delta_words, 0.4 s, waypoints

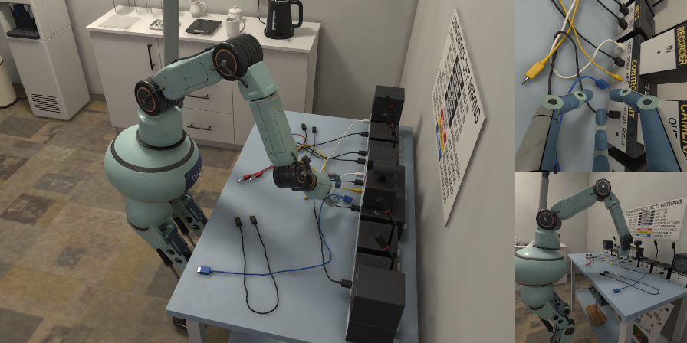R 240 949 1088, 60 65 46, 79 -37 -49, 30, tips 0 -23 147, 20 11 147, -20 11 147. Base. Camera 1027, 0 62 78, 100 0 0

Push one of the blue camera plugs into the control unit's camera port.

R left 22 down 3 near 13 tipnear 2 ccw 29 tipleft 2 open 1i500500500m500500500 B500500500
